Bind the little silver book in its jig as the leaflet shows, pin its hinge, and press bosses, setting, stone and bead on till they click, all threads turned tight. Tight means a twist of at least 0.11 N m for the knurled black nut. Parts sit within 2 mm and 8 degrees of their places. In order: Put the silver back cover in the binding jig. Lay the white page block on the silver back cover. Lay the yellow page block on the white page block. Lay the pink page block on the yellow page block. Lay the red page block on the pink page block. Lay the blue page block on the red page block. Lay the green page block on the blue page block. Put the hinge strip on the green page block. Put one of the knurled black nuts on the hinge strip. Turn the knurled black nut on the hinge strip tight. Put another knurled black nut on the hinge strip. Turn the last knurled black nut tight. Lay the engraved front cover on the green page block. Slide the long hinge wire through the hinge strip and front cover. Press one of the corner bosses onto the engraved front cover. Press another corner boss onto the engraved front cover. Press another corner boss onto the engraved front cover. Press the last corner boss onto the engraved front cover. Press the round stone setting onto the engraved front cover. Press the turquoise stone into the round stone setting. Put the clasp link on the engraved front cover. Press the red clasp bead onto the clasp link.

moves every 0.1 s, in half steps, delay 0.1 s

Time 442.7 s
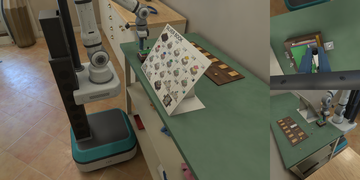C540 R508651533500600500483499599011e434547501

R500500500500588500500
R500500500500608500500
R500500500500614500500
R500500500500614500500
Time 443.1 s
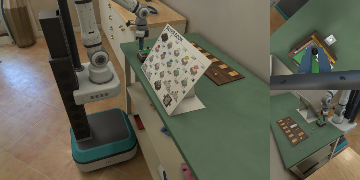C540 R508651533500600500535500594011e434547501

R500500500500614500500
R500500500500614500500
R500500500500614498500
R500500500500614498500
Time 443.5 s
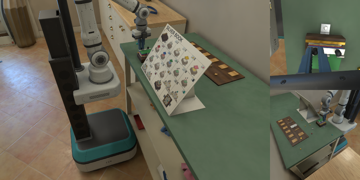C540 R508651533499600500593501537011e434547501

R498500500502614500500
R498500500502614500500
R498500500500614500500
R500500500500614500500
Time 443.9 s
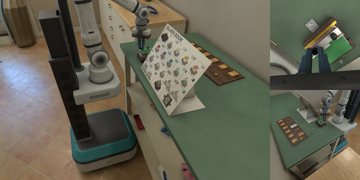C540 R508651533500600501590500456011e434547501

R500500500502616500500
R500500500502616500500
R500500500500614500500
R500500500500614500500
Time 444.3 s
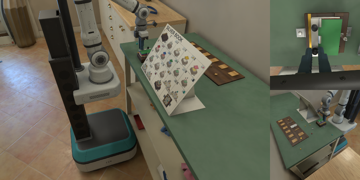C540 R508651533500600501528501404012e434547501

R500500500500614500500
R500500500502614500500
R500500500502614500500
R500500498500616500500
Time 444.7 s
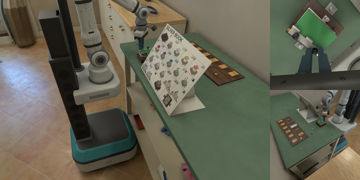C540 R508651533500600500448500415011e434547501

R500500498500616500500
R500500500500614500500
R498500500500614500500
R500500500500614500500
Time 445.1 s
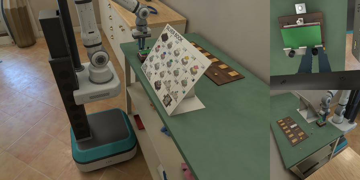C540 R508651533500600501402500481011e434547501

R500500500500614500500
R498500500500614500500
R500500500500608500500
R498500500500570500500
